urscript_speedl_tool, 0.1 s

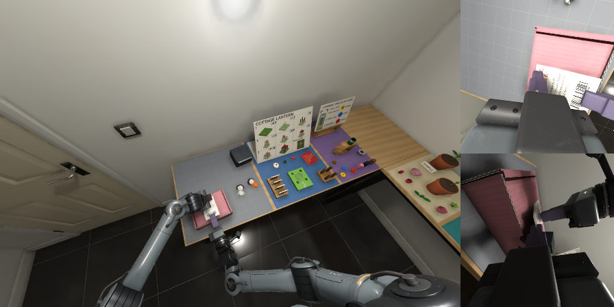R -91 856 138, -39 26 88, -10 -96 24, 0. L -122 858 232, 17 92 35, 39 26 -88, 0. Base. Camera 950, 0 85 52, 100 0 0

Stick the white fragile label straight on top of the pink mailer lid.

speedl(in_tool([0.001, 0.000, 0.004, 0.00, 0.04, -0.02]), a=5) # right
rq_move(222) # right
speedl(in_tool([0.000, 0.000, 0.000, 0.00, 0.00, 0.00]), a=5) # left
rq_move(255) # left
set_base([0.000, 0.000, 0.00])
